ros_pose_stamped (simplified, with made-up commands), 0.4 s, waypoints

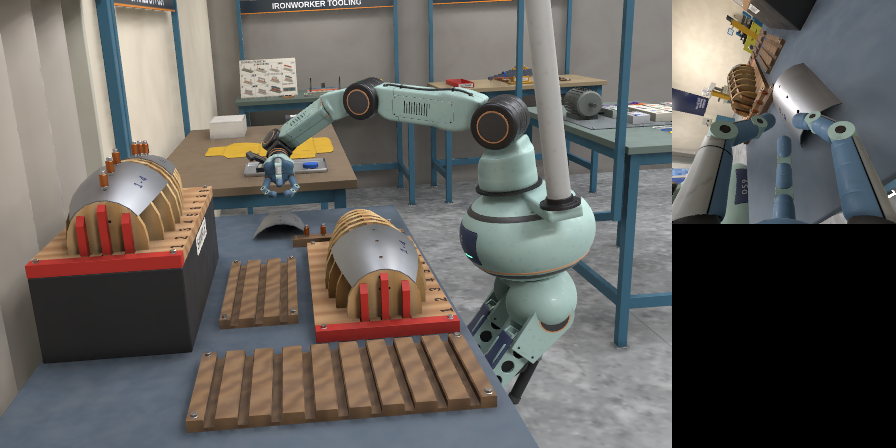R 529 -171 82, 1 94 -34, -1 -34 -94, 24, tips 0 -20 147, 17 10 147, -17 10 147. Base. Camera 505 1695 517, -6 -96 -28, -100 8 -5
pose: {position: {x: 0.5287, y: -0.1709, z: 0.0823}, orientation: {x: -0.818, y: 0.004, z: -0.001, w: 0.576}}
gripper: {position: 0.0240}
thumb: {thumb_x: 0.0000, thumb_y: -0.0200, thumb_z: 0.1468}
index: {index_x: 0.0172, index_y: 0.0098, index_z: 0.1466}
middle: {middle_x: -0.0172, middle_y: 0.0104, middle_z: 0.1467}
base: {forward: 0.0000, left: 0.0000, turn_left: 0.000}

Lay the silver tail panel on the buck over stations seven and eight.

pose: {position: {x: 0.5299, y: -0.1817, z: 0.0363}, orientation: {x: -0.818, y: 0.005, z: -0.003, w: 0.575}}
gripper: {position: 0.0237}
thumb: {thumb_x: 0.0000, thumb_y: -0.0200, thumb_z: 0.1464}
index: {index_x: 0.0176, index_y: 0.0101, index_z: 0.1461}
middle: {middle_x: -0.0171, middle_y: 0.0098, middle_z: 0.1462}
base: {forward: 0.0000, left: 0.0002, turn_left: 0.000}
